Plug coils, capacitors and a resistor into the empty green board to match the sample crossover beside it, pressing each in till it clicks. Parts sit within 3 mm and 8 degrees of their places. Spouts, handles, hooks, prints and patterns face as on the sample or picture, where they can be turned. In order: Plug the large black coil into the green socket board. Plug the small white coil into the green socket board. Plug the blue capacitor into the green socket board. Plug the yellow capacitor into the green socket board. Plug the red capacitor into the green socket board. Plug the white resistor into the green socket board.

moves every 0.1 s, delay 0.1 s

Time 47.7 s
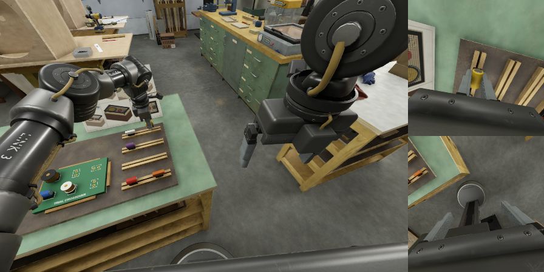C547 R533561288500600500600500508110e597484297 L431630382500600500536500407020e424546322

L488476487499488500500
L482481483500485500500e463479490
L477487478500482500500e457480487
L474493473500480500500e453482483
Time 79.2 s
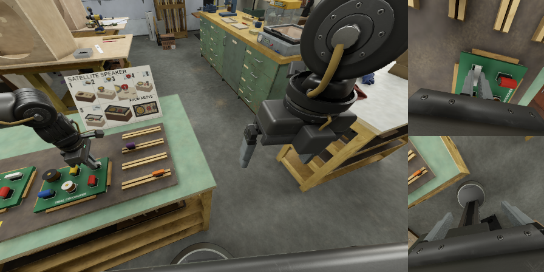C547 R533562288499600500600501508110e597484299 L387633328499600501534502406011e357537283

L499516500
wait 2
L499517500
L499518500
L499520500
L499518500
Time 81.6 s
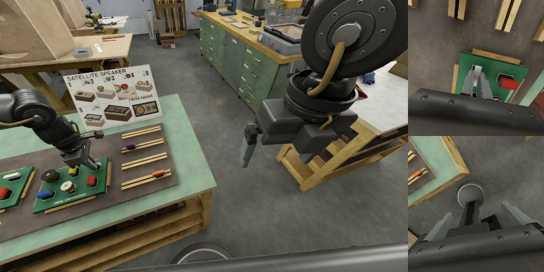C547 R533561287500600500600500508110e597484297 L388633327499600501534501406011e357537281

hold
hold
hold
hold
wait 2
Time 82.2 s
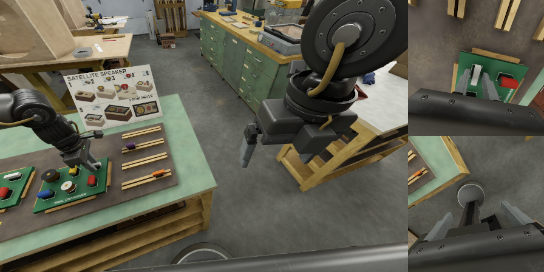C547 R533561287500600500600500508110e598484297 L388633327500600500534500406028e357537281

L500499500500500500522
L500497500
L500491500
L500485499
L501477497
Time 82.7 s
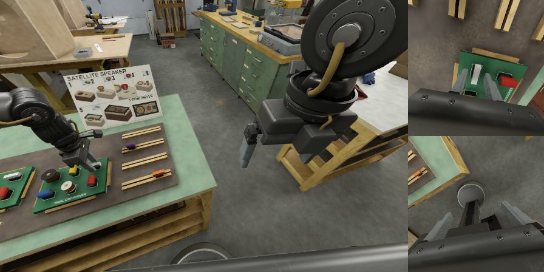C547 R533561287500600500600500508110e598484297 L387632326500600500534500406044e357536281

L501471495
L501465491
L501463487
L501466484e496479484
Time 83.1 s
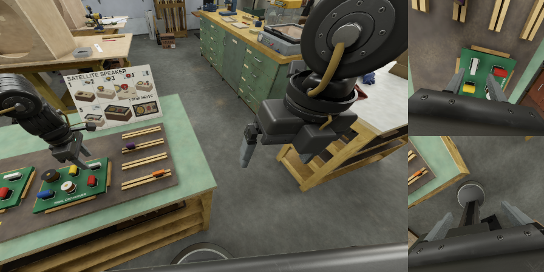C547 R533561287500600500600500508110e598484297 L388623325500600500534500406050e355531277

L501471484e498477485
L501479486e499482488
L501485489
L501492493
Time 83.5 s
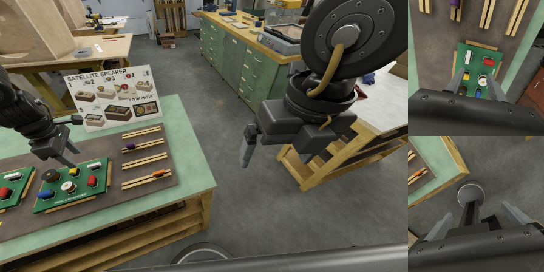C547 R533562288500600500600500508110e597484298 L388608319500600501534500406050e354523271

L500496497
hold
hold
hold
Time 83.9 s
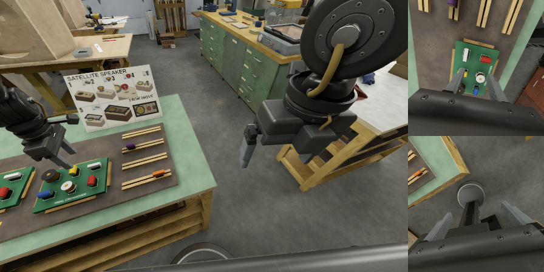C547 R533562287500600500600500508110e598484297 L388606316500600500534500406050e354522269

hold
hold
hold
hold
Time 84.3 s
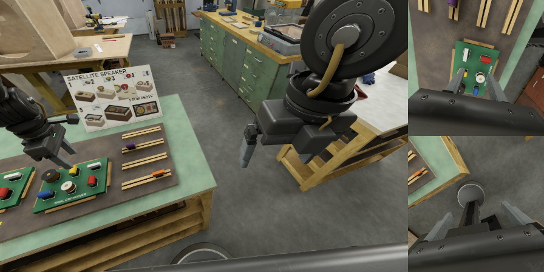C547 R533562287500600500600500508110e597484297 L388606316500600500534500406050e353522269

hold
hold
hold
hold
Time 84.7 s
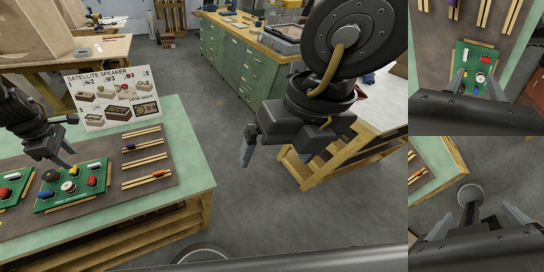C547 R533562287500600500600500508110e597484297 L388606316500600500534500406050e354522269

done
